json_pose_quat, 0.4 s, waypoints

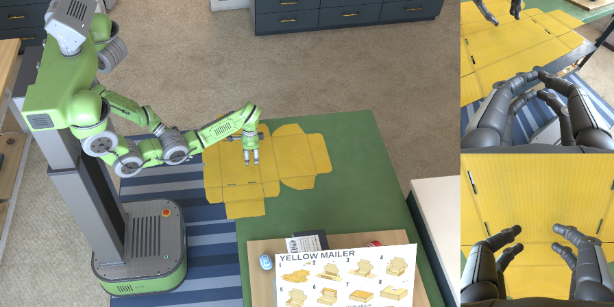R 581 -15 842, 0 0 -100, -1 100 0, 50, tips 18 -33 146, 18 33 147, -18 33 147, -18 -33 147. L 335 26 830, 68 -46 -57, -56 -83 0, 0, tips 18 7 146, 18 -6 146, -18 -7 146, -18 6 145. Base. Camera 471 -1213 2350, 1 63 -78, 100 -8 -5
{"right": {"position": [0.581, -0.015, 0.842], "rotation": [0.001, 0.003, -1.000, 0.000], "gripper": 0.050, "thumb": [0.018, -0.033, 0.146], "index": [0.018, 0.033, 0.147], "middle": [-0.018, 0.033, 0.147], "ring": [-0.018, -0.033, 0.147]}, "left": {"position": [0.335, 0.026, 0.830], "rotation": [0.137, 0.847, -0.262, 0.441], "gripper": 0.000, "thumb": [0.018, 0.007, 0.146], "index": [0.018, -0.006, 0.146], "middle": [-0.018, -0.007, 0.146], "ring": [-0.018, 0.006, 0.145]}, "base": [0.000, 0.000, 0.000]}

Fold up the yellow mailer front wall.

{"right": {"position": [0.581, -0.016, 0.839], "rotation": [-0.003, 0.003, -1.000, 0.001]}, "left": {"position": [0.335, 0.026, 0.826], "rotation": [0.135, 0.849, -0.261, 0.439], "thumb": [0.018, 0.004, 0.145], "index": [0.018, -0.003, 0.144], "middle": [-0.018, -0.004, 0.144], "ring": [-0.018, 0.004, 0.144]}, "base": [0.000, 0.000, 0.001]}
